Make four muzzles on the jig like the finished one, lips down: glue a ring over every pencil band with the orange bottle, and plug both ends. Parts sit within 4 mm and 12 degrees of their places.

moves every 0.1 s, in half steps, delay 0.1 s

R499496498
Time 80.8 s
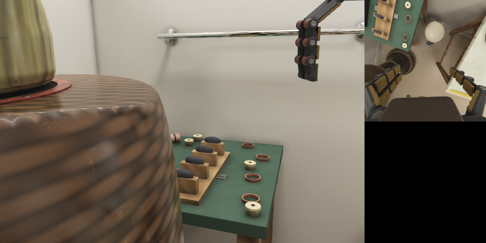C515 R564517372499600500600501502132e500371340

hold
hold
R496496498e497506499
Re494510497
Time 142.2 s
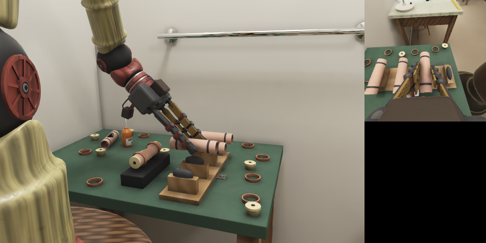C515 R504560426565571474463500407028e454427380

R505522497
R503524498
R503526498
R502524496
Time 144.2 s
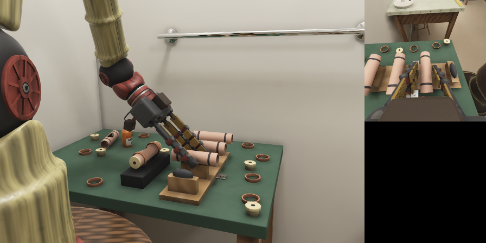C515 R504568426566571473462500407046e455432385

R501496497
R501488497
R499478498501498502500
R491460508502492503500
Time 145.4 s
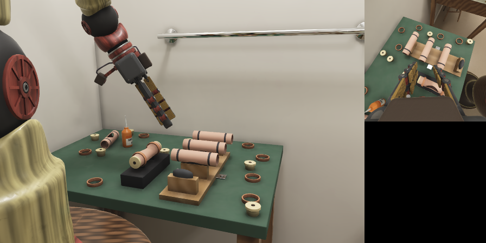C515 R485548447548588505513499401046e451416367

R417498604487438533500
R417496607484438532500
R417498607481438532500
R416498610479436528500
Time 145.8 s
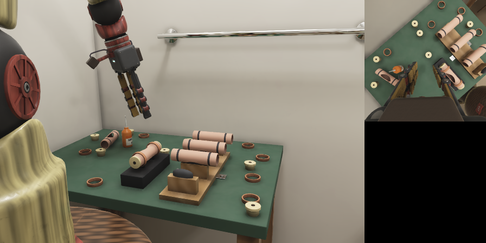C515 R468548468522597512554498416046e451418376

R416502610476438526500
R421506599475442521500
R430512587476446519500
R442526571477450516500
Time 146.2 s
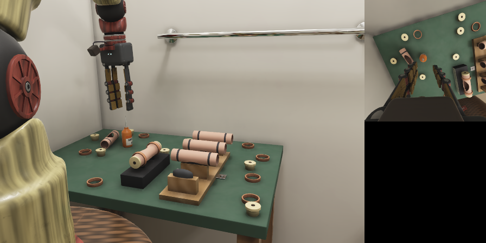C515 R453548488504600502581498442046e450433396

R453544558477454511500
R464564545477458509500
R477574528481466507500
R490570511486476504500
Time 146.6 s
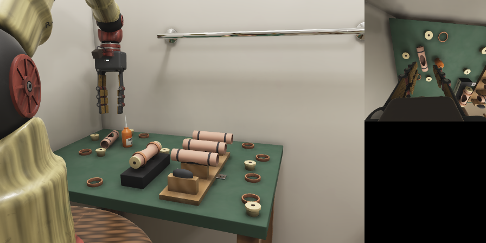C515 R440556504497598482597499477046e447457415

R498550501494488501500
R501524497
R502506496501498502500
hold
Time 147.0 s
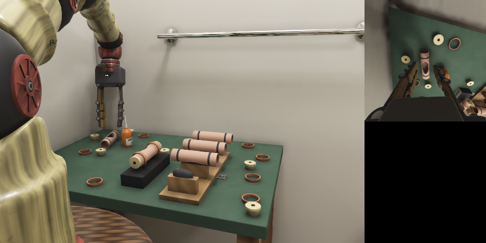C515 R438567506498597476599499488046e445470421

R501500497500500500500
R501498497
hold
hold
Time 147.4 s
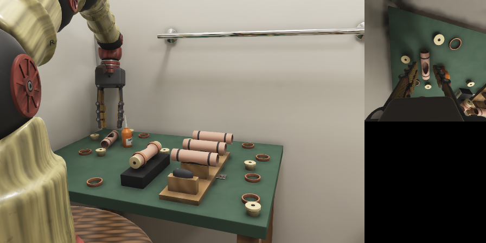C515 R438567506498597476599500489046e445471421

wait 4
R502496496
hold
hold
R502506496
R502514496
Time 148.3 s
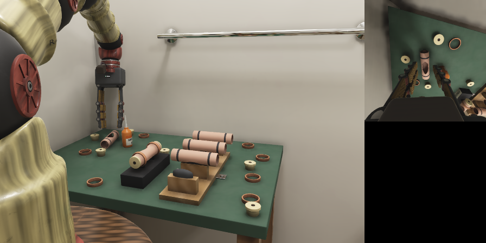C515 R438567506498597476599499489046e445471421

R502522496
R503524498
R502528496
R502528496
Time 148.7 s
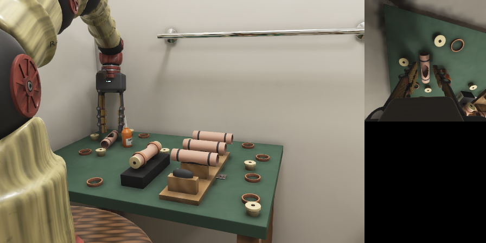C515 R439572506498597476599499489046e446473422

R501520497
R501512497500500500475
Re501538502
R502500496
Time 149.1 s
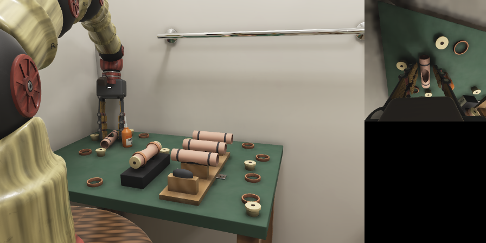C515 R439577506498597475599499489046e445476423

R502496496
Re502526503
hold
hold
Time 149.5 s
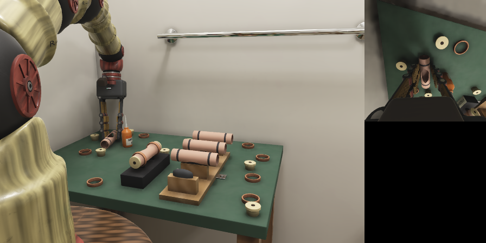C515 R439577506498597475599499489029e445477422

hold
hold
hold
hold
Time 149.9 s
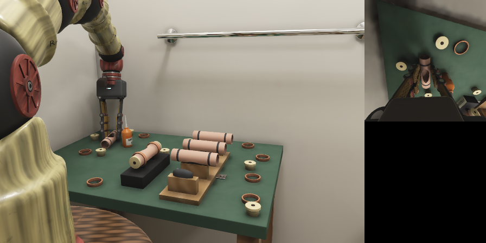C515 R439577506498597475599499489029e445477422

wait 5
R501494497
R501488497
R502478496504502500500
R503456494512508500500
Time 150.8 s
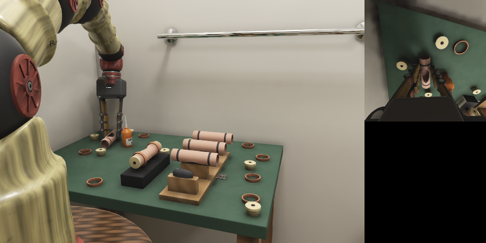C515 R439576506498597476599499489029e445477422

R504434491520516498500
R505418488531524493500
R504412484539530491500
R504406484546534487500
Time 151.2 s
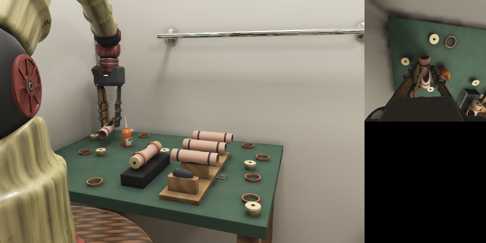C515 R439564505499600493597499476030e446458414

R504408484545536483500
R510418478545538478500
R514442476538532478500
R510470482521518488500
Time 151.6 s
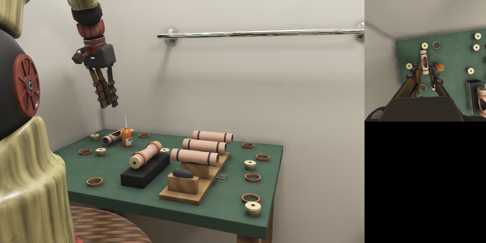C515 R440547501513596524587500451021e443434393

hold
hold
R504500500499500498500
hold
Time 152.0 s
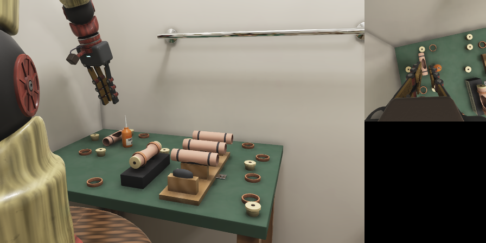C515 R441545500518594528585500447021e441430388

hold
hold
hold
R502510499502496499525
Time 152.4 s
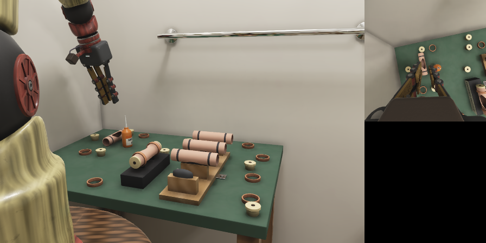C515 R441545499519594528585499447021e441430388

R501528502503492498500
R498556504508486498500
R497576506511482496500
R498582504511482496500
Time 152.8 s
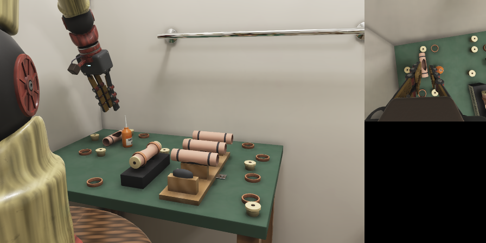C515 R441551500518593531588499452023e441432389

R498572504508484498500
R500548500506490499500
R502526499
hold
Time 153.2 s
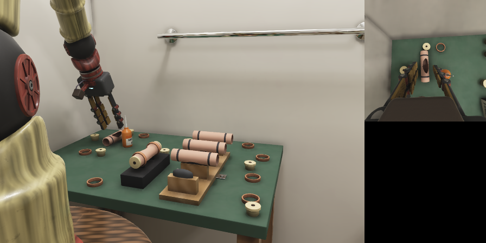C515 R440567501517591539592500461046e440438392

hold
hold
hold
R502498499
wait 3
R502508499
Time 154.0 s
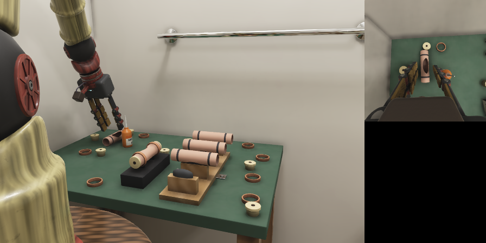C515 R440567501517591539592500461046e440438393

R500520500
R500534500
R500534500
R502530499
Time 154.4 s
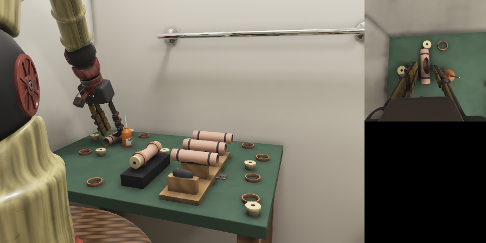C515 R440573502517591539592500461046e440441395

R502518499501500502475
R502508496
R502500496
hold
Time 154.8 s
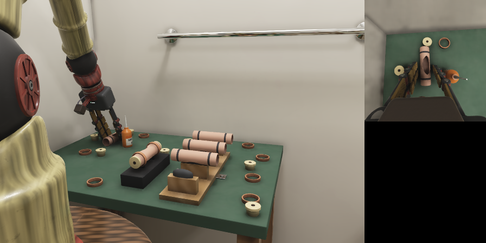C515 R440577502516591539592500461044e440444397

hold
R502498499
hold
hold
